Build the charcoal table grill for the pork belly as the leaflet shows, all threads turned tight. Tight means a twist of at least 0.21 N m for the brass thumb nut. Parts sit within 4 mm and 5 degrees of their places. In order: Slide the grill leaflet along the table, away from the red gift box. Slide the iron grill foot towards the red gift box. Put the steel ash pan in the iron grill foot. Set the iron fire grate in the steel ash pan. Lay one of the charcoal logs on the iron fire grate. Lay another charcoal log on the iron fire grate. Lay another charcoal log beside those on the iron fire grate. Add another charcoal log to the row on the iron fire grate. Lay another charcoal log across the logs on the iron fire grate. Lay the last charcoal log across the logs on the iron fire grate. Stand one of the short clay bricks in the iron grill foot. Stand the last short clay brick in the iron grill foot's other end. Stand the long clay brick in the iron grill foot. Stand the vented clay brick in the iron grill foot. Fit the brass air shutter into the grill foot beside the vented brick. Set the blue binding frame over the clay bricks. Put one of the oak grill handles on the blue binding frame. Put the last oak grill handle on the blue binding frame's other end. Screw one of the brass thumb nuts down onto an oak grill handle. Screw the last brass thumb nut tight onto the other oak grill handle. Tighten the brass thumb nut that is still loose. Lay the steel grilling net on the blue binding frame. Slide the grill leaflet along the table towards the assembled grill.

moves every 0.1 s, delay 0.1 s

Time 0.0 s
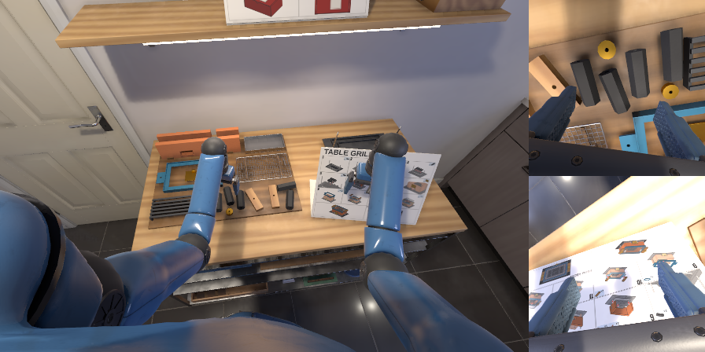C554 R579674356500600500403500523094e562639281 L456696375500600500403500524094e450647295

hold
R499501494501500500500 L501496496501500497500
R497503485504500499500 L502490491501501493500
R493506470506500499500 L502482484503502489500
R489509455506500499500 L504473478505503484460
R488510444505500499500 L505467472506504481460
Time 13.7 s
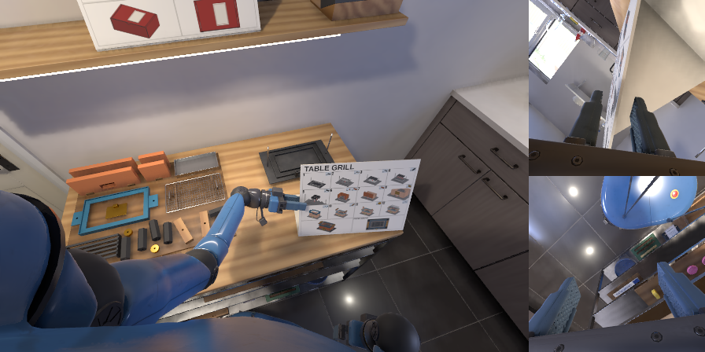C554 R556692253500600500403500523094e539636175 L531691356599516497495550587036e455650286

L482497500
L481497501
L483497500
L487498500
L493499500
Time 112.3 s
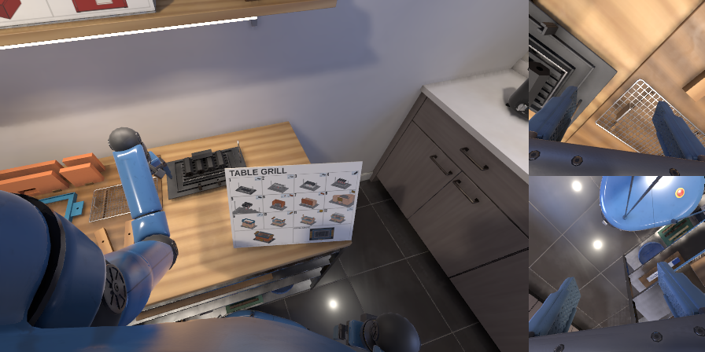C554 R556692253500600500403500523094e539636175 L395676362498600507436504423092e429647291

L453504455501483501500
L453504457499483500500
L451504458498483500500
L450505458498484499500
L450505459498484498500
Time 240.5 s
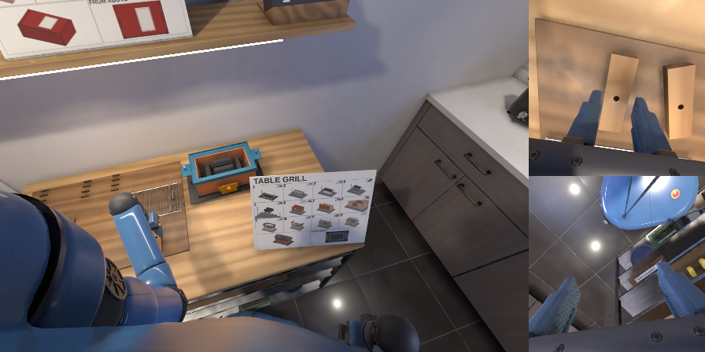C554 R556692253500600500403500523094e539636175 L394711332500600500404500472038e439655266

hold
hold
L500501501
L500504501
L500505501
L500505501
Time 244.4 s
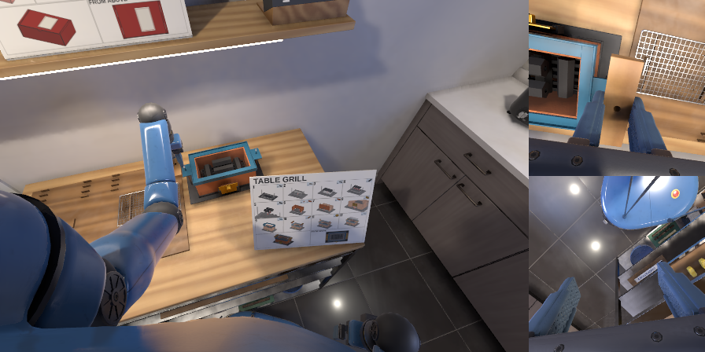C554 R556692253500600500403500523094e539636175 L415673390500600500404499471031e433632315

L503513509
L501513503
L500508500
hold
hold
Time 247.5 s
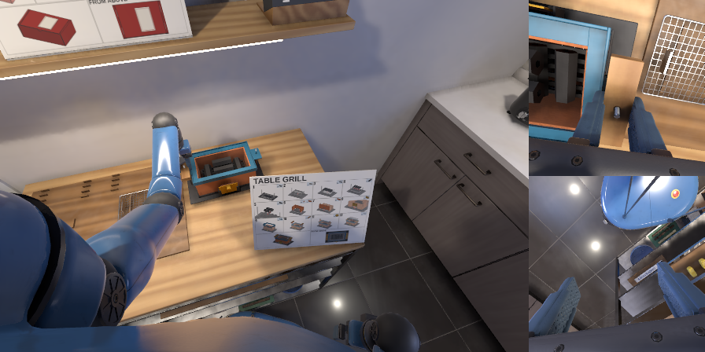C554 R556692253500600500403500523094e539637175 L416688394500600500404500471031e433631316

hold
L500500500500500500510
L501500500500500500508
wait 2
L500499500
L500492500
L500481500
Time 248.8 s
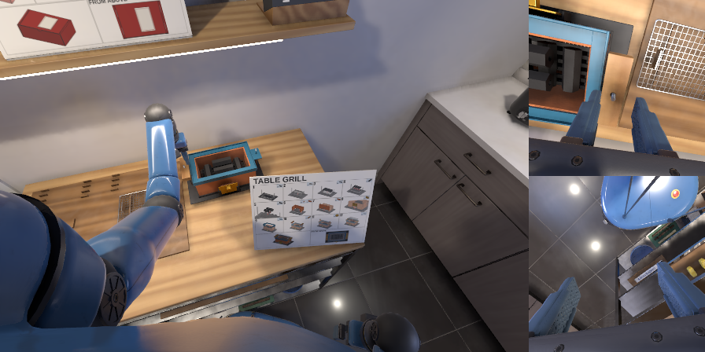C554 R556692253500600500403500523094e539637175 L413677390500600502405501468039e432635311

L472508455504494502500
L469514450504494502500
L469517449504493502500
L469519450504493502500
L469520451504493503500
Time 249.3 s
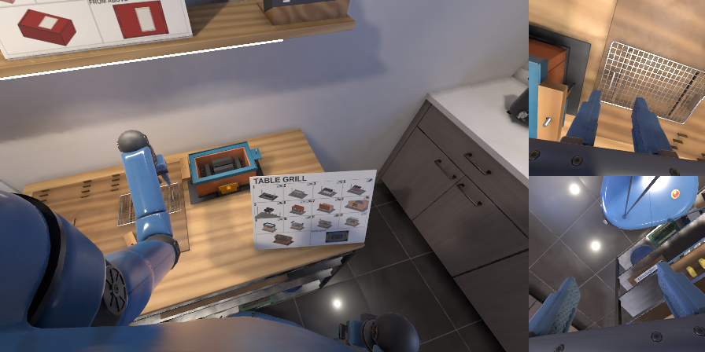C554 R556692253500600500403500523094e539637176 L398683365496599510410501457039e432649287

L470521451504493503500
L470522451504493503500
L470524452504493503500
L470526453504494503500
L475529460503494503500
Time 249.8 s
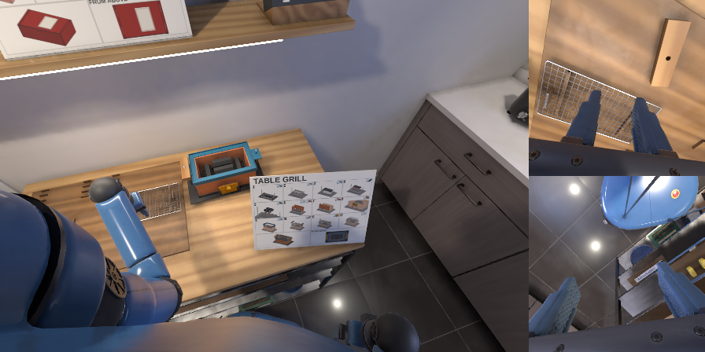C554 R556692253500600500403500523094e539637175 L381695338489598517416501446039e438655266

L481530469503494503500
L487528481502496502500
L494523491501498501500
L498514497500499501500
hold
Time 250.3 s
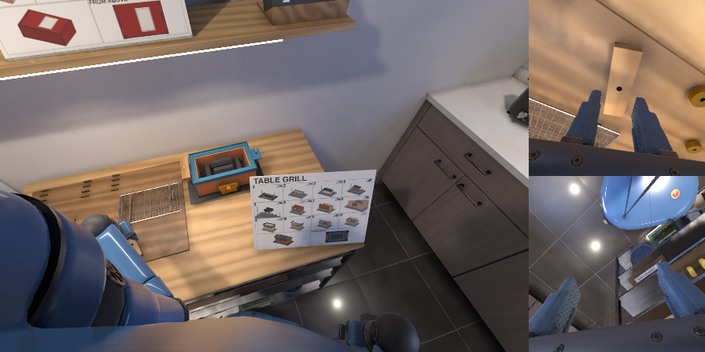C554 R556692253500600500403500523094e539637175 L373709326485597521420501440039e442656260

L500501500
hold
hold
L500501501
L500504501
L500505501500499501500
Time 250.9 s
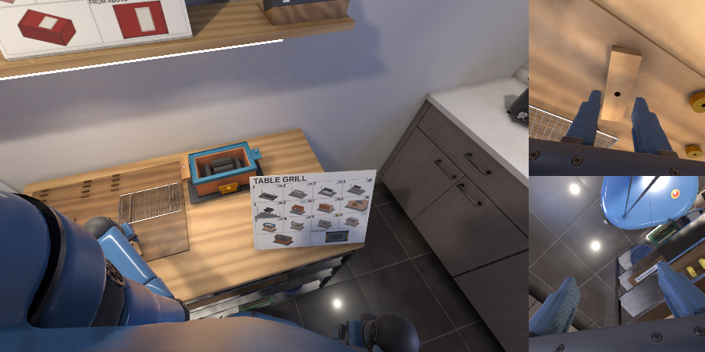C554 R556692253500600500403500523094e539637175 L373711326485597520420500439039e441656260

L500505500
L500505500501500500500
L500505500
L500506500
L500506500
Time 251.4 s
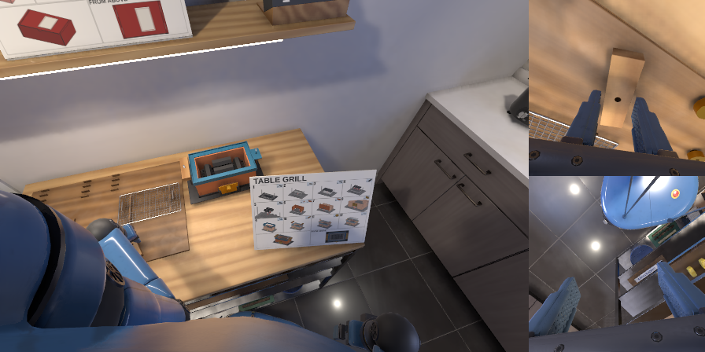C554 R556692253500600500403500523094e539637175 L373714326484596521421500439039e442656260

L500505500
L500504500
hold
hold
hold
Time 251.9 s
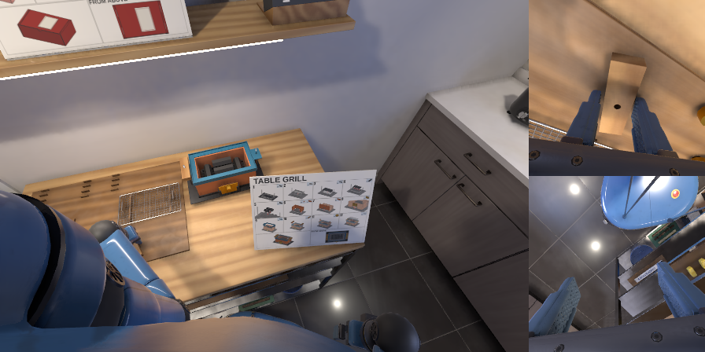C554 R556692253500600500403500523094e539637175 L373716326484596521421500439039e442656260

L500500500500500500483
hold
hold
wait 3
L500494499
L500484499
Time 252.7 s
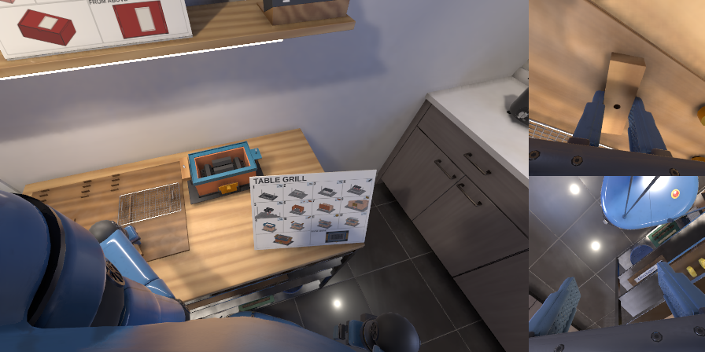C554 R556692253500600500403500523094e539637175 L373716326484596521421500439031e442656260

L501472501
L504459503500501500500
L509453507499503500500
L516454513499503500500
L524459520500503499500
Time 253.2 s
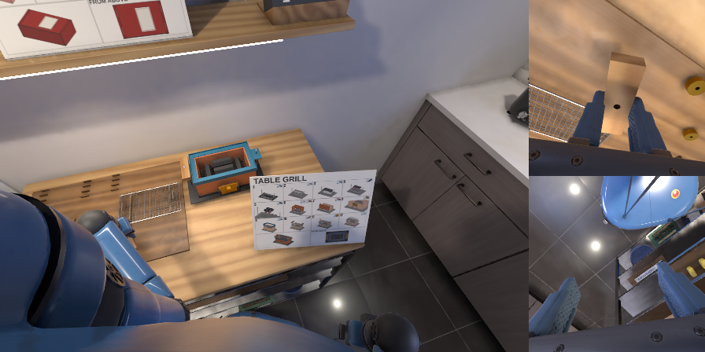C554 R556692253500600500403500523094e539637175 L376696328484596521419499441031e441656261

L534465527500504499500
L541472533500504500500
L545480537500504500500
L547485539500504499500
L548489539500504499500
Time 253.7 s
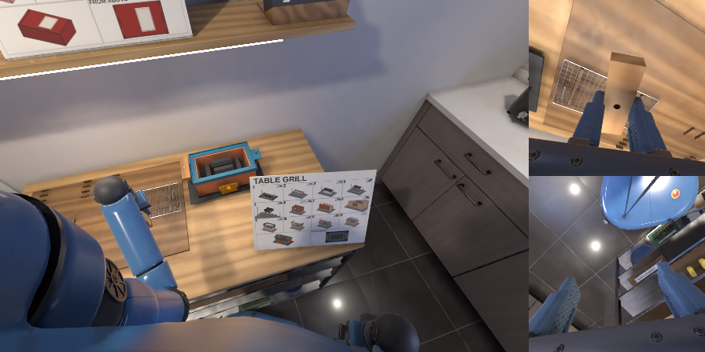C554 R556692253500600500403500523094e539637175 L397680345485597522415499447031e440655268

L549492539501504499500
L549493539501504499500
L549492539500504500500
L548492539500504500500
L548492539500504499500
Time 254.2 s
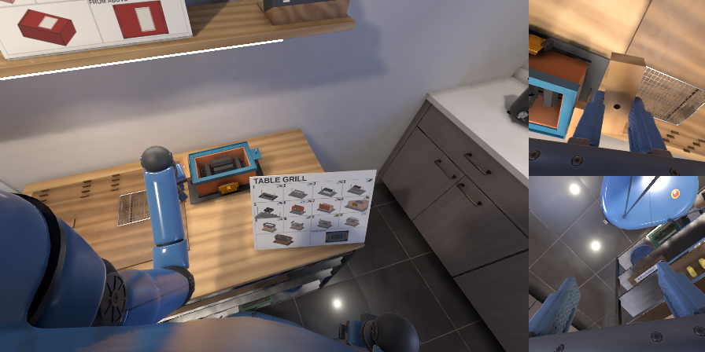C554 R556692253500600500403500523094e539637175 L423676366487597523412499453031e443652283

L549492539500504499500
L549491539500504500500
L548491539501504500500
L548491539501504499500
L548492538500504499500
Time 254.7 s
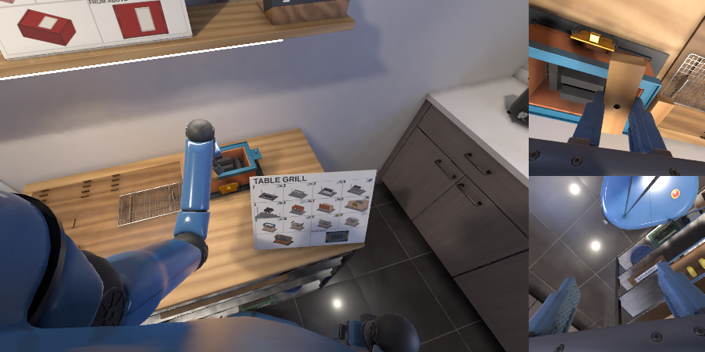C554 R556692253500600500403500523094e539637175 L450671387489597523409499459031e451643301

L548492538500504500500
L548494539501504500500
L547497538501504499500
L545501536501504499500
L538506531501504499500
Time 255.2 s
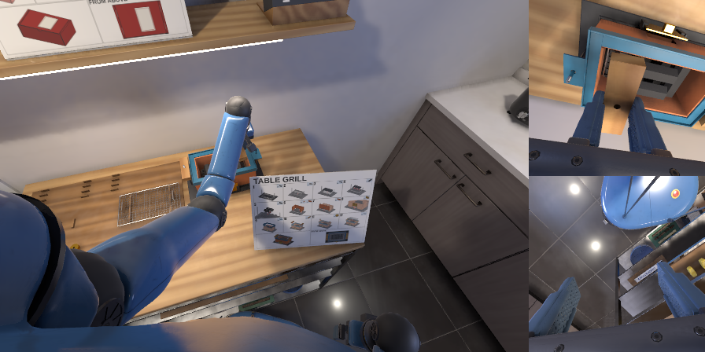C554 R556692253500600500403500523094e539636175 L476669408491597524406499466031e463627320

L527511522500503500500
L515515513500502500500
L506517506
L501515502
hold
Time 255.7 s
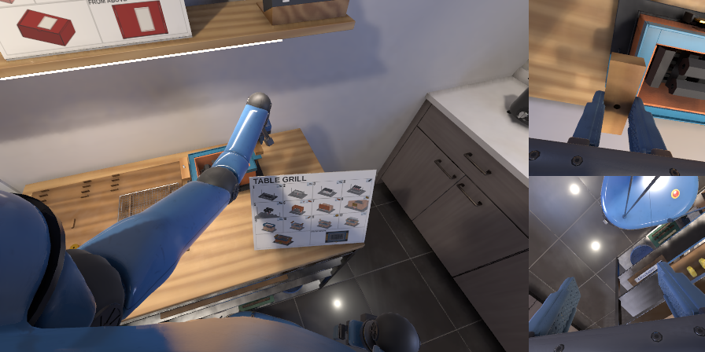C554 R556692253500600500403500523094e539636175 L487676417492597524405499470031e468618326

hold
hold
hold
L500500500
L500501500
L500503500
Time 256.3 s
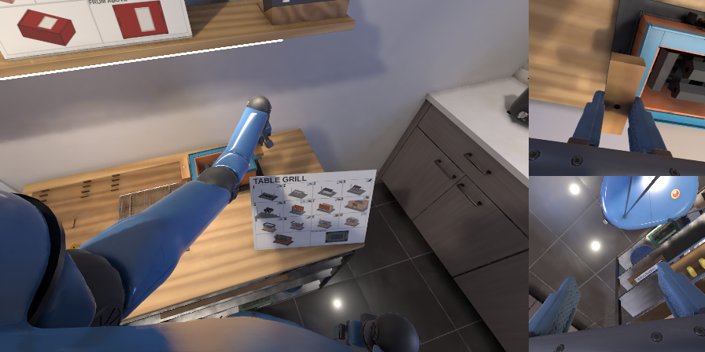C554 R556692253500600500403500523094e539637175 L487677417492597524405500470031e468618326

L500507500501501499500
L500509500
L500509499
L501506500
L500505500
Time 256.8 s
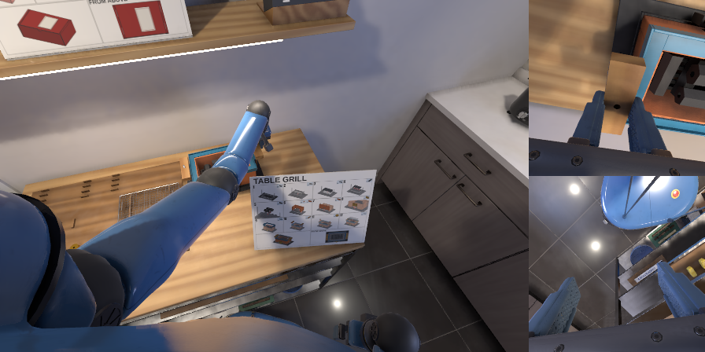C554 R556692253500600500403500523094e539637175 L487681417493596525404501470031e468619326

L500502500
hold
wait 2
L500500500500500501500
L500501500500499501500
L500503500
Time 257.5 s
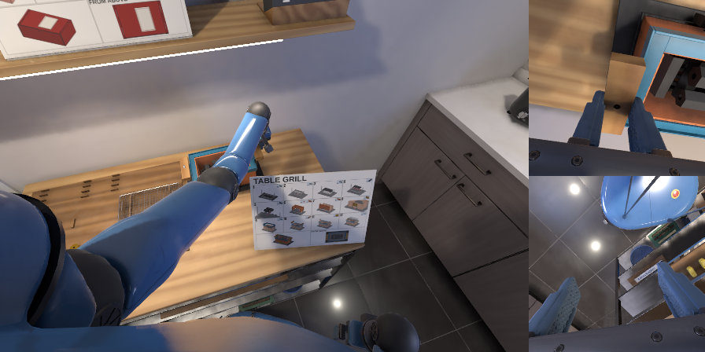C554 R556692253500600500403500523094e539637175 L487682417492596525405500470031e468618326

L500505499
L500505499
L500505500
L500505500
L500505500
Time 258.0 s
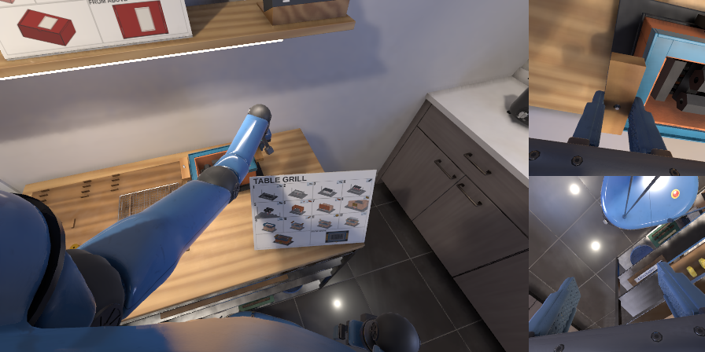C554 R556692253500600500403500523094e539637175 L487685417492596525405500470031e468617327

L500505500
L500505500
L500504499
hold
hold
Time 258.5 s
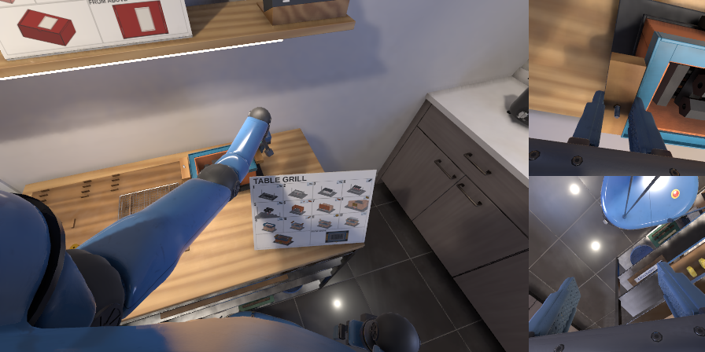C554 R556692253500600500403500523094e539637175 L487687417492596525405500470031e469617327

L500501500500500500510
L500501500500500500508
hold
hold
L500500500
hold
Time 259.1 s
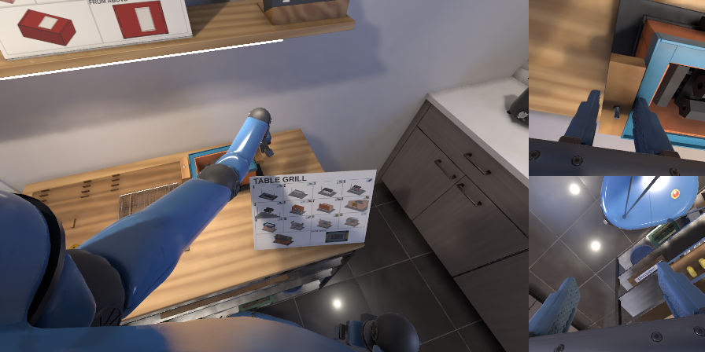C554 R556692253500600500403500523094e539637175 L487688417492596525405500470039e468617327

L500497500
L500487500
L499477499
L496474497500497500500
L489476492499493500500
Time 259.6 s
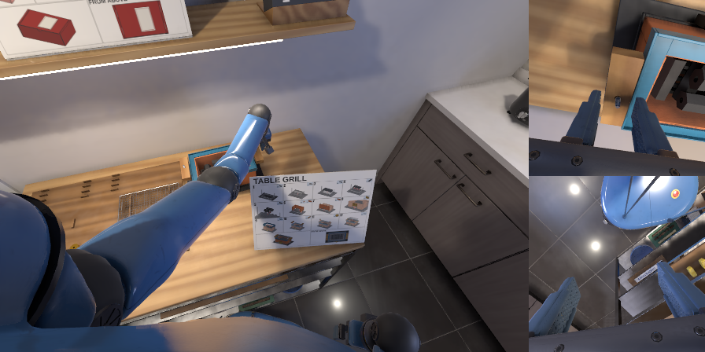C554 R556692253500600500403500523094e539637175 L487681416492596525405500469039e468619325

L478482483498490500500
L466490473498487499505
L456497465498483499500
L450503460497481499500
L448508458497480499500
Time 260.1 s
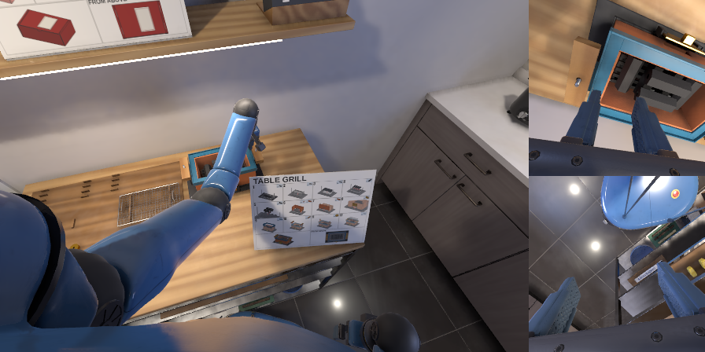C554 R556692253500600500403500523094e539637175 L470674403488597520415500447039e458634313

L448510459498480499500
L448511459498480498500
L449512459497480498500
L449512459497480498500
L449512459498480498500
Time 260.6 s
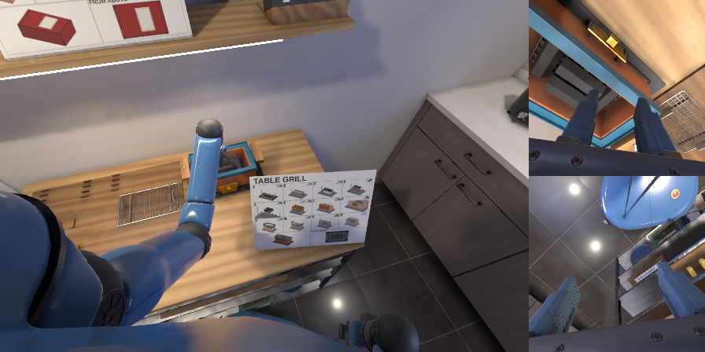C554 R556692253500600500403500523094e539637175 L442680381486598511440500420044e447646296

L449512459499480498500
L450511459498481498500
L450511459498481498500
L450511460499480498500
L451511460499480498500
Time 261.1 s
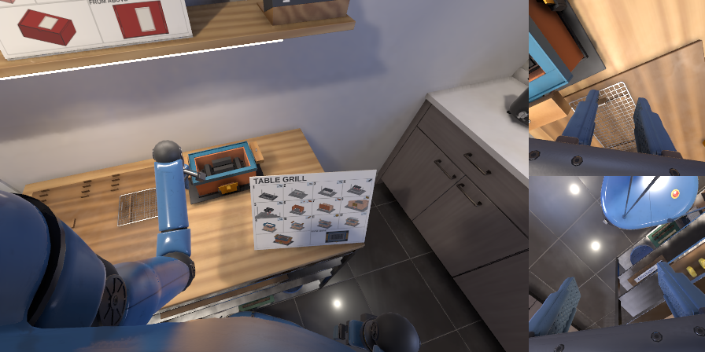C554 R556692253500600500403500523094e539637175 L414686358488599504474500403044e439652281

L451511460499481498500
L450511460499481498500
L450511460500480498500
L450510461500480498500
L451511461500481498500
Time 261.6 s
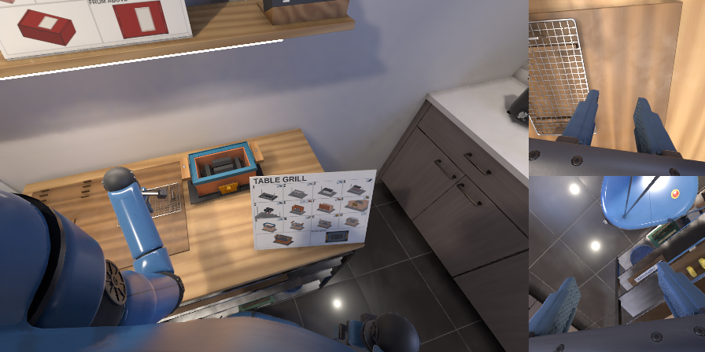C554 R556692253500600500403500523094e539637175 L387692336493600500512500401044e434654272

L451512461500481498500
L451513461500481498500
L451516463501481498500
L455520466501482499500
L463523472501484499500
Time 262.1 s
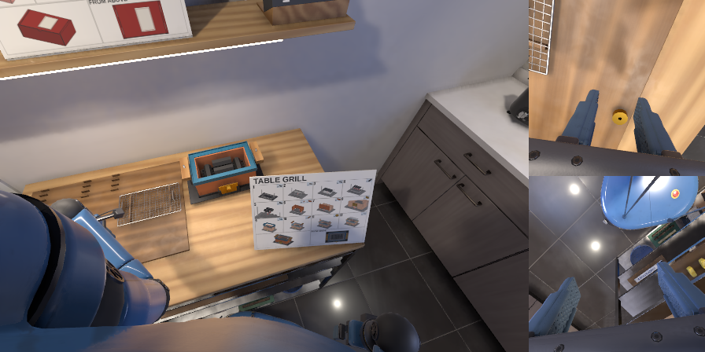C554 R556692253500600500403500523094e539637175 L361700315499600499546500411044e425652269

L473524480500487499500
L485523489500492500500
L494518496500495501500
L499509499
hold
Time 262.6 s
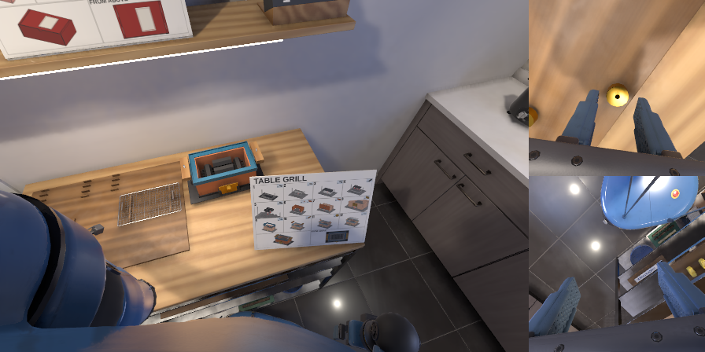C554 R556692253500600500403500523094e539637175 L351711307500600500561500421044e422651269

L500500501
hold
hold
L500502500
L501505500
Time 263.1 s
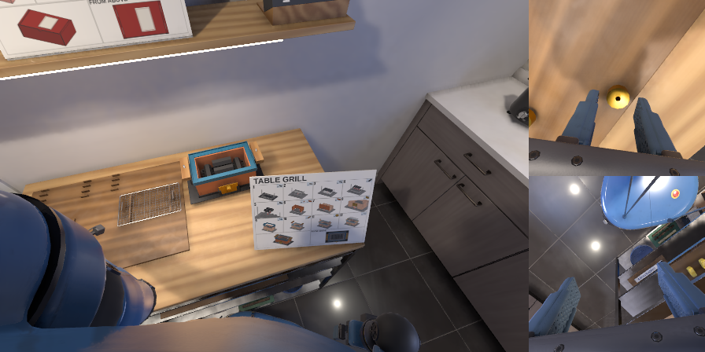C554 R556692253500600500403500523094e539637175 L351712307499600500561500421044e422651269

L501506499
L501505499
L500505500
L500506500
L500505500
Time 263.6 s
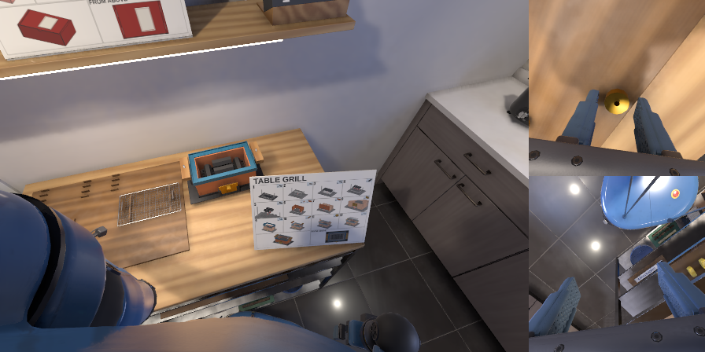C554 R556692253500600500403500523094e539637175 L351715307499600500561500421044e421651269

L500505500
L500505500
L500505500
L500504500
hold
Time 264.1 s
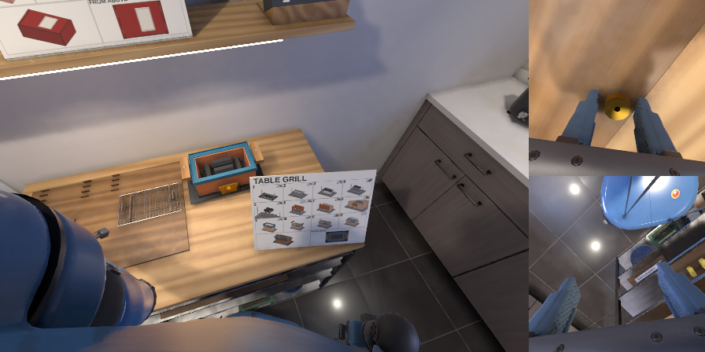C554 R556692253500600500403500523094e539637175 L351718307499600500561500421044e421651269

hold
L500500500500500499474
hold
hold
hold
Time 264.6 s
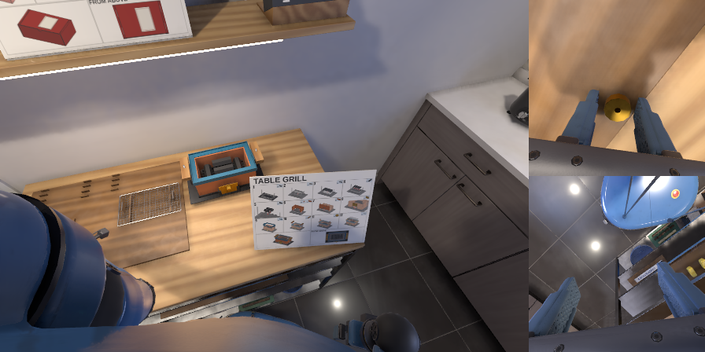C554 R556692253500600500403500523094e539637175 L351718307500600500561500421033e421651269

hold
hold
L500499500
L500492500
L500481500
L502474502500498500500
